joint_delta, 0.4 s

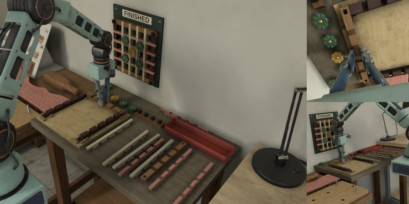R joints -23 39 -9 88 8 53 102, 559 160 39, 0 0 -100, -100 1 0, 19. Torso joints 320. Base. Camera -151 -636 725, 67 50 -55, 62 -78 5

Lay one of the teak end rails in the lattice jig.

R500504500502501494499493 B500500500
